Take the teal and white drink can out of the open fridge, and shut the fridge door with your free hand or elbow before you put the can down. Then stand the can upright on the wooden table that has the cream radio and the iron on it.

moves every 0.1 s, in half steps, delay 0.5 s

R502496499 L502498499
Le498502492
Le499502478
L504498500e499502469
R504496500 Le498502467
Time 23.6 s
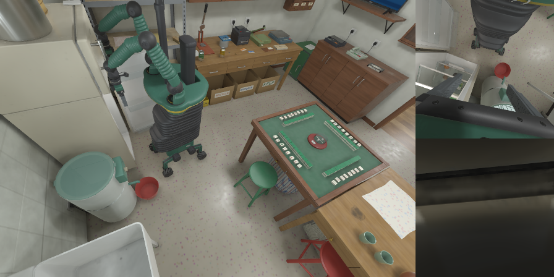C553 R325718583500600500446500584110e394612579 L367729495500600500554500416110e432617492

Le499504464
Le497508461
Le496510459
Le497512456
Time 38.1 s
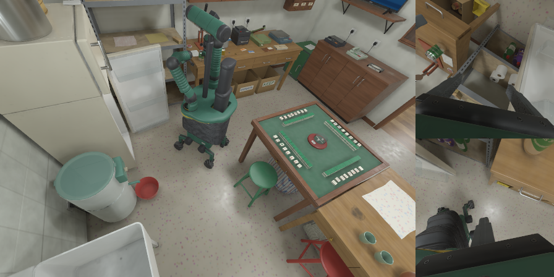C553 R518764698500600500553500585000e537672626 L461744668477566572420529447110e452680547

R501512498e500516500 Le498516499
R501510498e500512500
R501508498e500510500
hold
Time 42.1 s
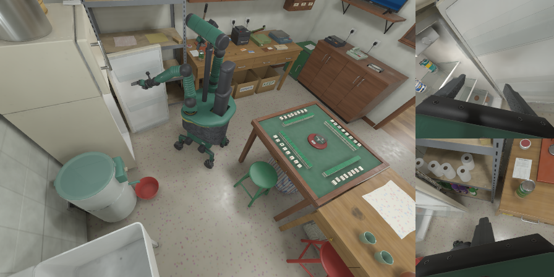C553 R494726702471592526564499577000e543684615 L362762583423551537563559549095e477684539

R489470501505502506500 L456506443527474508500
R483454502507504508500 L434514406542458515500
R477446500507504508500 L425520384548450520500
R476446502507504511500 L429520377549450525500
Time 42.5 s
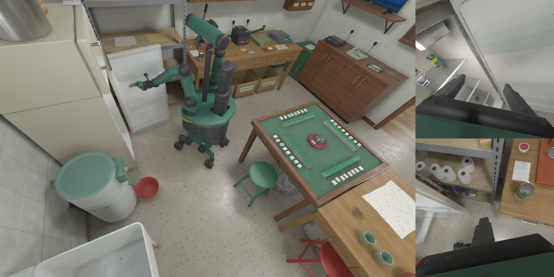C553 R493723702470591528565498576000e543685615 L358762578419547534558555560095e474685538

R478448503507504511500 L433518375549450528500
R479448504507504511500 L437516378548452529500
R484456505507504508500 L449514400540460526500
R489468504505502506500 L465508425530470520500
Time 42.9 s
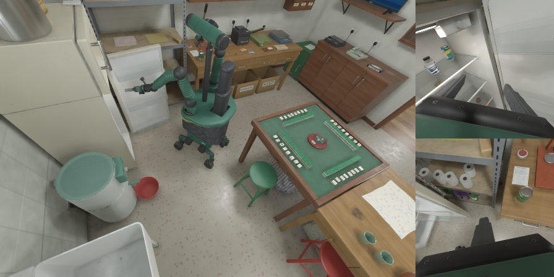C553 R491719703467589530566499575000e543685616 L350764570413540528546547576095e464688529

R496482502 L483500459517482513500
L497494488
hold
hold
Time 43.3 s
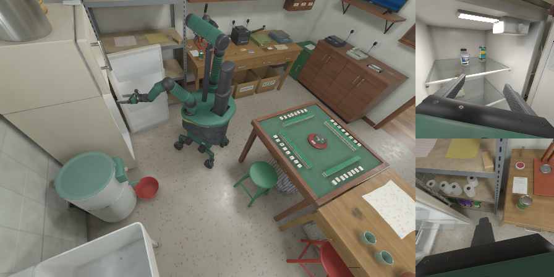C553 R485706704462585537569500573000e542684617 L332770541401515501503515599095e445702513

L502494501500500500500
hold
R503498502
R505498504
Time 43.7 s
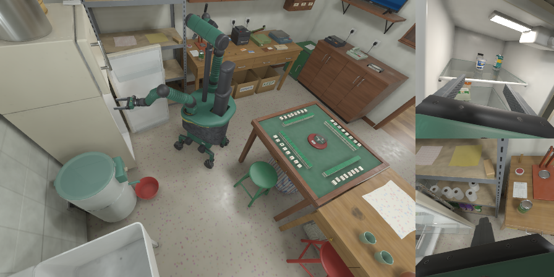C553 R483702704460583539570500572000e542684618 L327772530401507488488500599095e438710508

hold
R504498501
hold
hold
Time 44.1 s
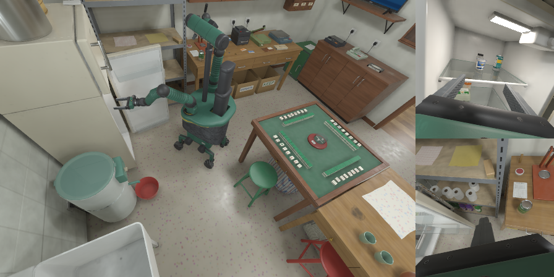C553 R483702704460583539569500572000e542684618 L327772530401507488488500599095e439710508

B502501499
B509505498
L502498501 B520511497
B530517495
B539522493
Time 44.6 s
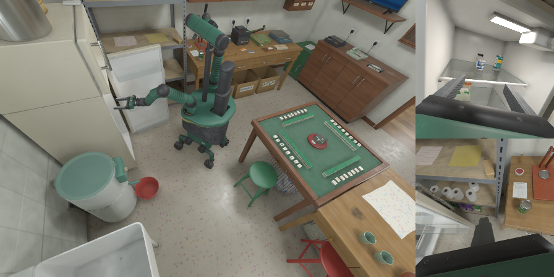C553 R483702704460583539569500572000e542684618 L327772530401507488488500599095e439710508

B547526491
B552528491
B554529491
B554529490
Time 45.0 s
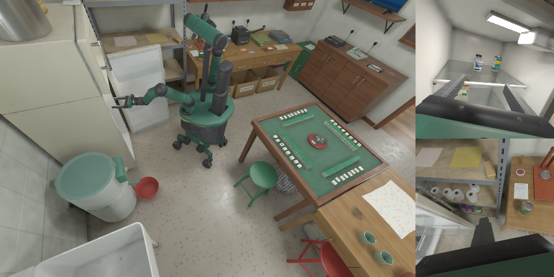C553 R479702706460583539570500571000e537684618 L320771533401506489489500599095e433710509

B553529490
B548527491
B541523493
B533518494
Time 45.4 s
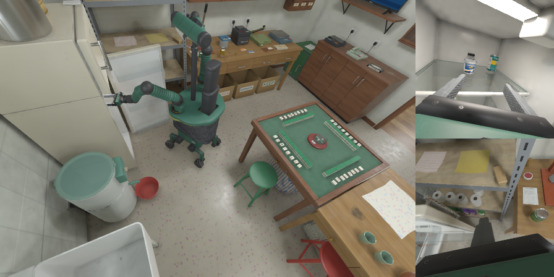C553 R457702708461583540572500570000e516684619 L294772539401507491491500600095e409710513

B524512496
B513506498
hold
hold
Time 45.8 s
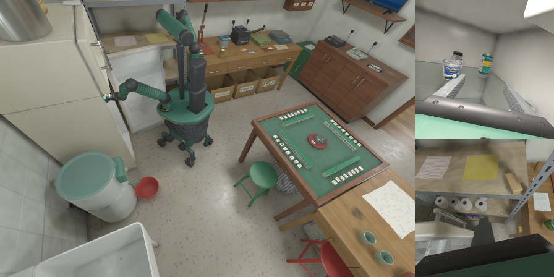C553 R434702711463583541574500567000e490684621 L267772547400507494494500600095e381710518

hold
hold
hold
hold
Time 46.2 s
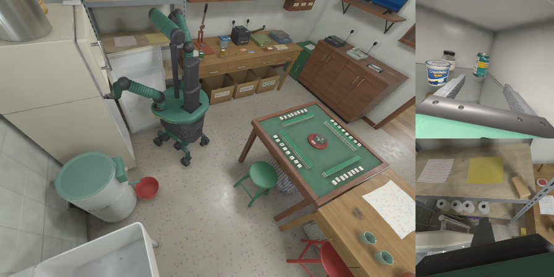C553 R426702713463583542575500567000e479684623 L257772551400507495495500600095e368709521

hold
hold
hold
L482496498500498500500
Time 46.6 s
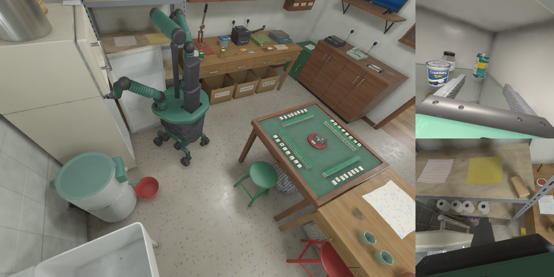C553 R427702713463583542575500567000e479684623 L258772551400507495495500600095e368709521

L461496493
L442500490500496500500
L428500489500494500500
L420498487500494500500
L420498487500494500500
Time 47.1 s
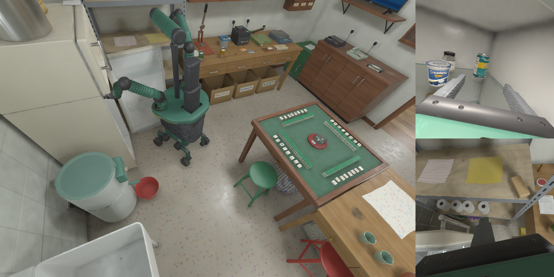C553 R427702713463583542575500567000e479684622 L258772551400507495495500600095e368710521

L421498489500494500500
L423498490500494500500
L436498491
L454498493500498500500
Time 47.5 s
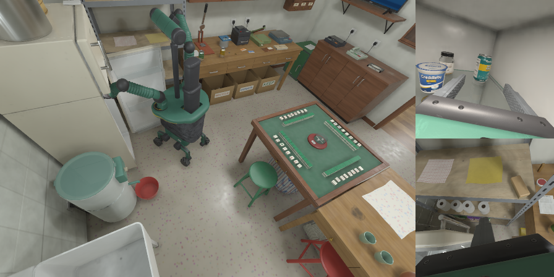C553 R427702713463583542575500567000e479684622 L245772549401507492492500600095e362715522

L476494496
hold
hold
hold
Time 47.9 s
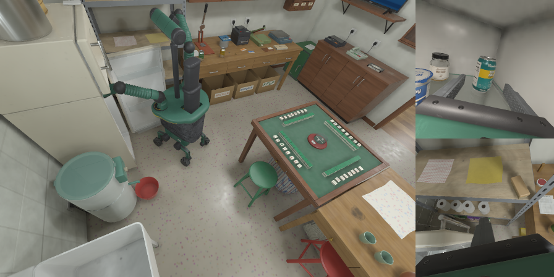C553 R427702713463583542575500567000e479684622 L229772547401507488488500599095e353725526

L502496501
hold
L493496500
L481498497
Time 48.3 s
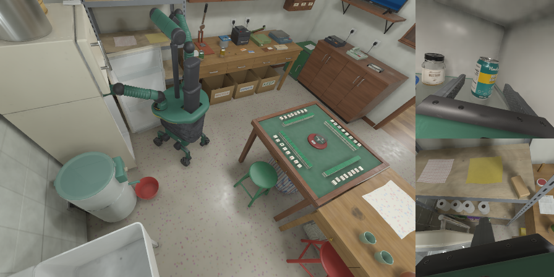C553 R427702713463583542575500567000e479684622 L220773546401507486486500599095e350729528

L464500493
L449500490
L446500491
L452498492
L463496495
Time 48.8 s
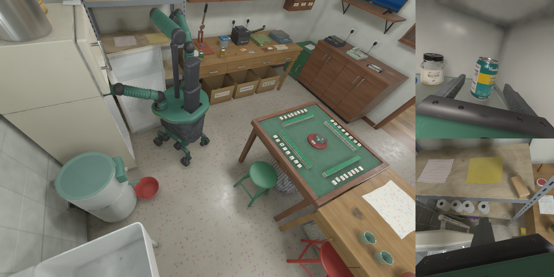C553 R427702713463583542575500567000e479684622 L219773546401507487487500599095e350729528

L473494497
L485494497499498502500
L496494499
hold
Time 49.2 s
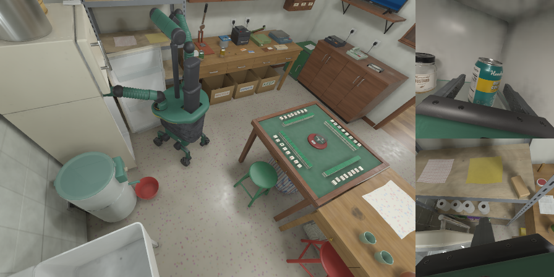C553 R427702713463583542575500567000e479684622 L208774544401507487487500599095e345738532

hold
L503494499500500500460
L502494501500500500460
L502494501500500500460
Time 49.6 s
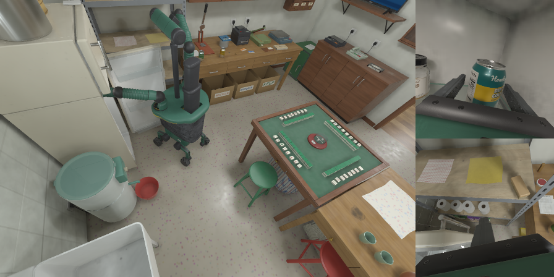C553 R427702713463583542575500567000e479684622 L202774543401507486486500599095e343744536

L503496502500500500460
L504496501500500500460
L504496501500500500490
L506492502500500500490
L513486502500500500490
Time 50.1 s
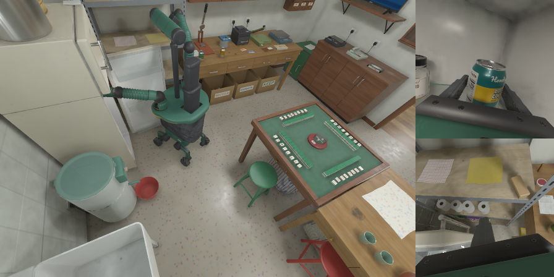C553 R427702713463583542575500567000e479684622 L202774543401507486486500599074e342745537

L533480505
L562478508
L586480511
L597484514
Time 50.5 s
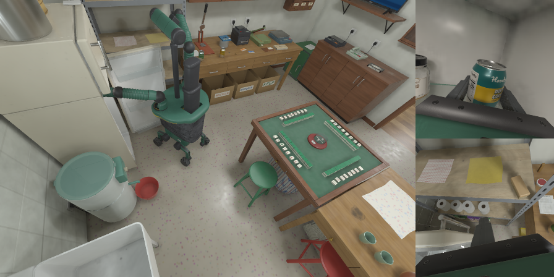C553 R427702713463583542575500567000e479684622 L202774543401507486486500599066e342745537

L598490515
L597492514
L597492506500502500500
L598492497500504500500e545448482
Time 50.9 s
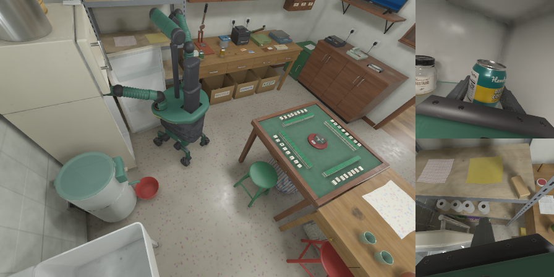C553 R426702713463583542575500567000e479684622 L212772544401507486486500599065e346736532

L598492490499506502500e551450481
L596492482499506502500
L595492476500508500500
L594490474500510500500
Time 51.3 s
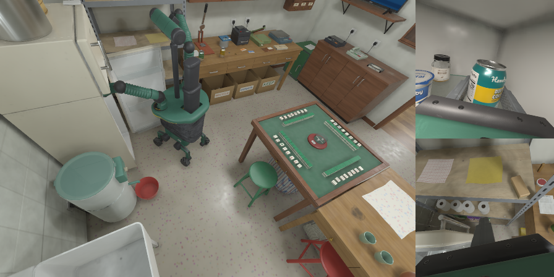C553 R427702713463583542575500567000e479684622 L233771547401507486486500599065e355722526

L586492475502508501500
L568492480502506501500
L544494488499504502500
L521494494499502502500
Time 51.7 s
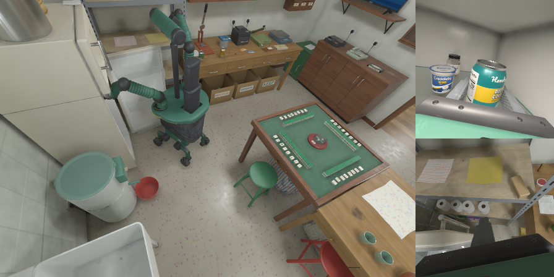C553 R427702713463583542575500567000e479684622 L254771544401507491491501600065e366711521

hold
hold
hold
hold
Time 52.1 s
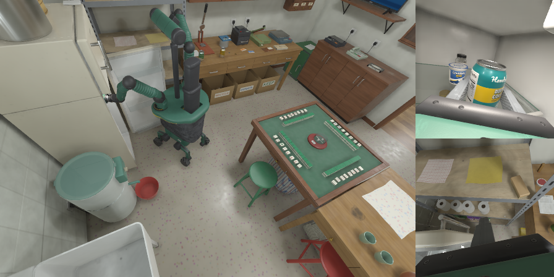C553 R427702713463583542575500567000e479684622 L270770539400507497497500600065e378704517

hold
L506492502
L506490502
hold
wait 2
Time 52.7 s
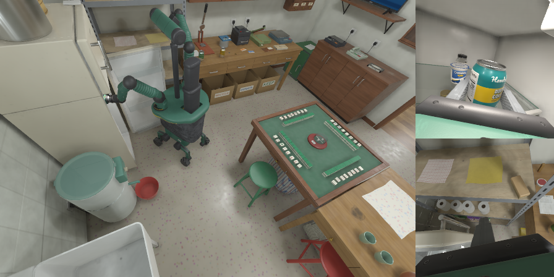C553 R427702713463583542575500567000e479684623 L271770539400507497497500600065e380703516

B499499501
B494493505
B487483512
L509488504 B479473519
B472464524
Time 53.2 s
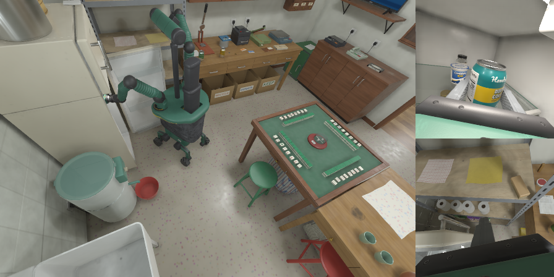C553 R427702713463583542575500567000e479684622 L272770539400507497497500600065e380702516

B467458529
B464454532
B463453533
B464454532
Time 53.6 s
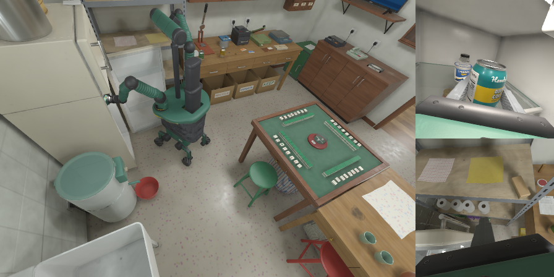C553 R427702713463583541573499568000e482684624 L276771536400507495495500600065e386702516

B466458529
B471464525
B478473520
B485482513
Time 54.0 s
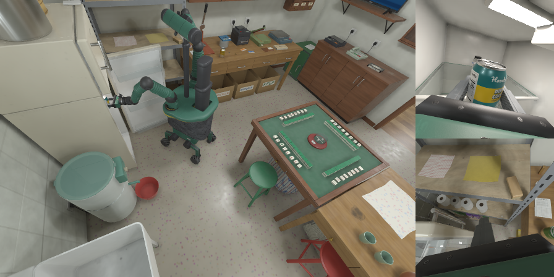C553 R439702717459583538567500574000e500684633 L303769528401507487487500599065e414702517

B493492506
B499499507
B499502516
B497502527
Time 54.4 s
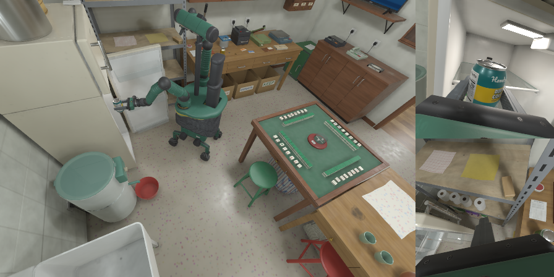C553 R451702722455583534560500580000e519684643 L332769521403506478478500598065e442702520

B496502539
B495503549
B494504558
B494505566
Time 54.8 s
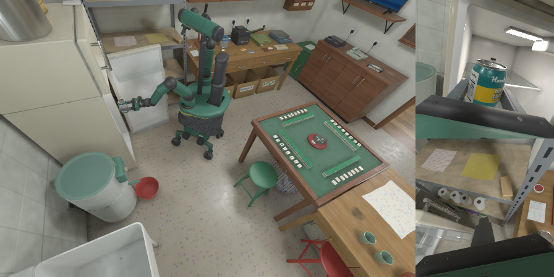C553 R452702723454583532558500582000e523684646 L340769518404506475474500597065e450703520

B493505571
B492505574
B492505575
B492505574
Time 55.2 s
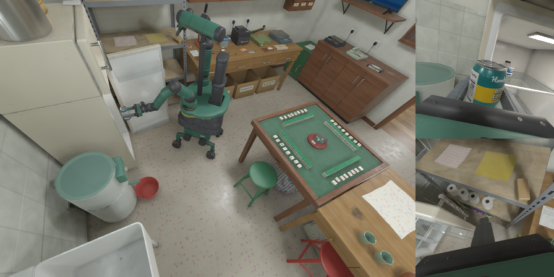C553 R439702713451583527548500588000e519684645 L352769497407507464464500593065e461702512

B492504571
B493504566
B494504559
B495503551
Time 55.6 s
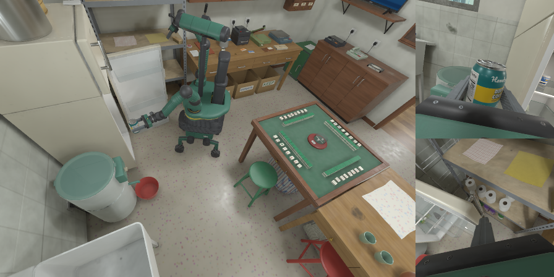C553 R419702691447583516528500596000e511684642 L380770461417507445445500583065e484702500

B496503541
B497502529
B498501517
hold
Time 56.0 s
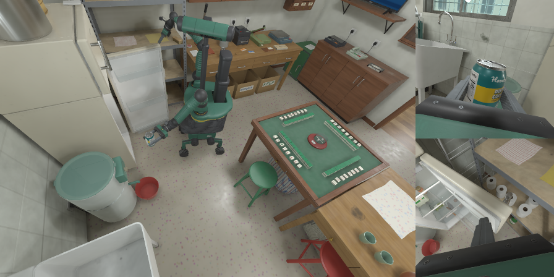C553 R406702669445583505509500600000e505684638 L412770436429507430429500571065e509702493

hold
hold
hold
hold
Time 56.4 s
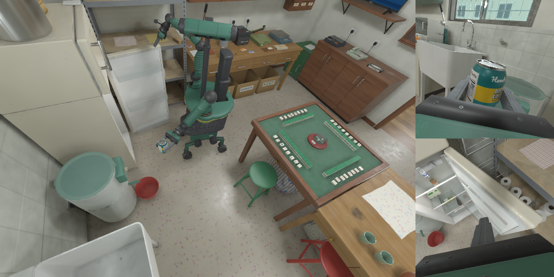C553 R399702650444583497494500600000e501684635 L439770421440507420420500560065e525702492

R502496504 L502492502
R502488504e500490500 L500484502e500488500
R502472504e500474500 L500470504e500474500
R502458504e498462500 L502454504e500460502
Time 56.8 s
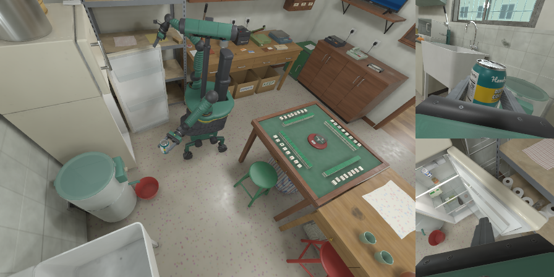C553 R398702648444583496492500600000e501684635 L442770419442507419419500558065e526702492

R502448504e494458500 L502444502e501452508
R500448504e494458502 L502444502e501452508
R500454504e496458502 L502448504e500456504
R502458504e500458500 L500454504e500458500
R502458504e500458500 L500454502e500460498
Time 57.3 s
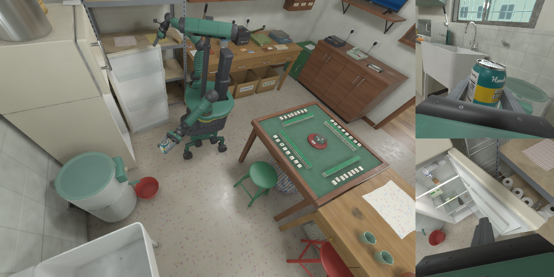C553 R398699648444583496492500600000e501682635 L442767419442507419419500558065e526700492

R502458502e500458500 L502454502e500460498
R502458504e502458500 L502454504e500458500
R502460504e502458500 L502456504e500460498
R502466504e506460498 L500462504e499466492
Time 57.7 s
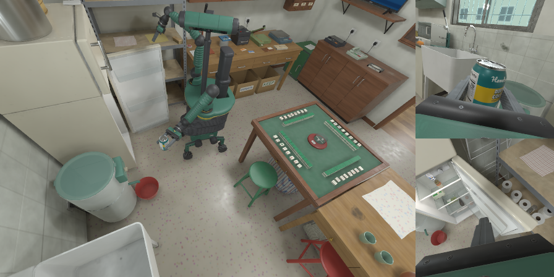C553 R398690648444583496492500600000e500673635 L442757419442507419419500558065e526690494

R502480504e506472498 L500476504e499478490
L502490502
hold
hold
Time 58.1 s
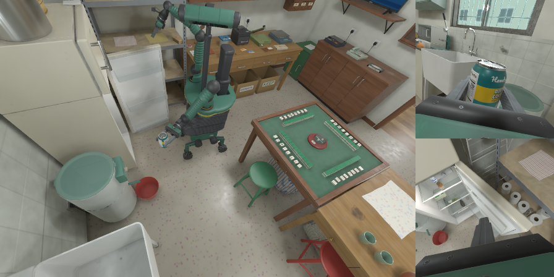C553 R398680648444583496492500600000e500664635 L442748419442507419419500558065e526681493

hold
hold
hold
Re503500512
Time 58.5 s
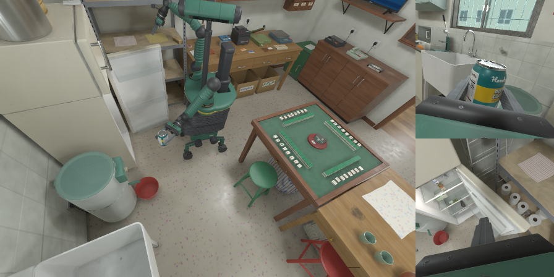C553 R398676648444583496492500600000e501658635 L442743419442507419419500558065e526676492

Re503500522
hold
Re503500520
Re504502524
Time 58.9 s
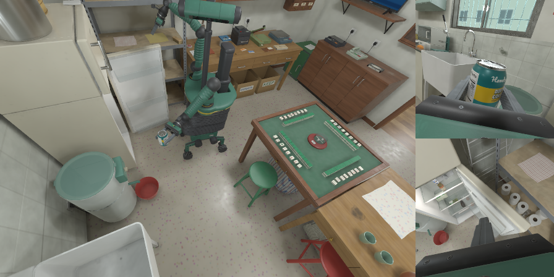C553 R398676648444583496492500600000e501658635 L442743419442507419419500558065e526676492

Re502502524
R500498506e501502522
R489506513500496500500e491500515
R472518524500490500500
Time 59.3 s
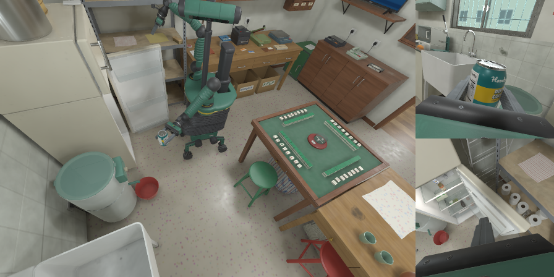C553 R398676648444583496492500600000e502658637 L442743419442507419419500558065e526676492

R448534537500484500500 L500494504
R433544549498480502500
R425550555498478502500
R424550557500476502500
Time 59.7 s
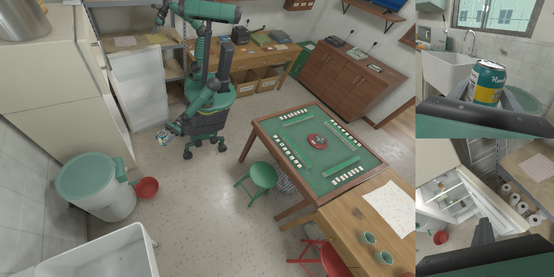C553 R397676648444583495492500600000e503658643 L442743419442507419419500558065e526676492

R424550557500476504500
R422550557498476504500
R424552557498476504500
R427556555500478504500
